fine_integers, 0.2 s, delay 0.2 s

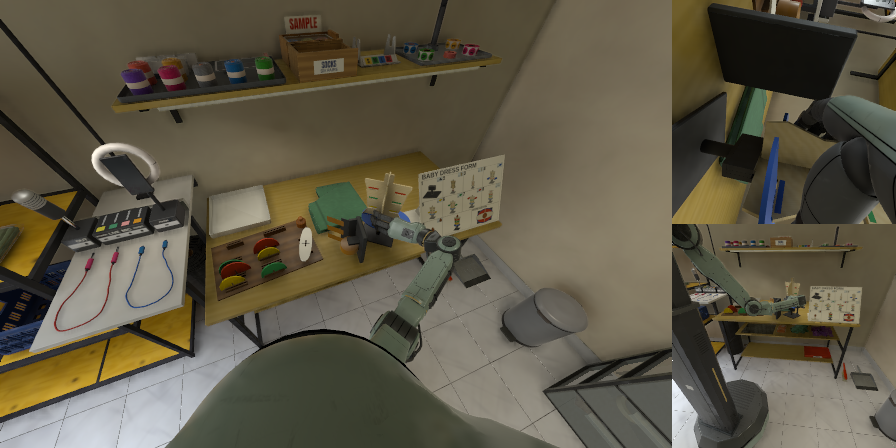R 672 -357 927, 88 -16 -44, 24 96 13, 115, tips 19 -30 136, 27 142 137, 5 145 136, -16 143 135. Base. Head -10 49. Camera 107 -14 1629, 64 -11 -76, -17 -99 0
67178,-35659,92657,3320,20011,-232,11520,1924,-3048,13613,2707,14181,13662,532,14502,13571,-1565,14343,13459,0,0,0,-1734,8594

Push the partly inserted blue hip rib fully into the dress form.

66995,-35305,92853,3222,20022,-130,11520,1942,-2188,14199,2703,12981,14638,533,13055,14674,-1637,13001,14306,-2,0,-4,-1734,8595
